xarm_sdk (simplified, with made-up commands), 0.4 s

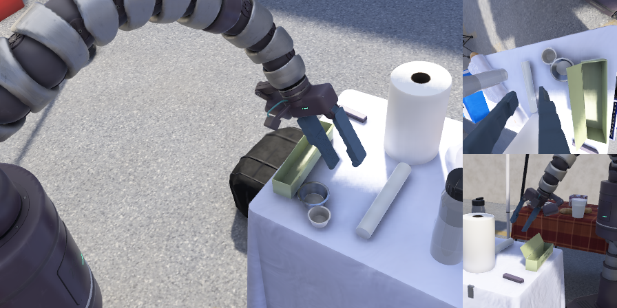R 705 151 122, 34 -31 -89, -65 61 -46, 53. Camera 459 -636 968, 2 72 -70, 98 -16 -13
arm.set_servo_cartesian([704.8, 150.8, 122.2, -152.8, 0.3, -133.0])
arm.set_gripper_position(390)

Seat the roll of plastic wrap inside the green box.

arm.set_servo_cartesian([714.2, 75.5, 90.8, -164.8, 0.5, -134.3])
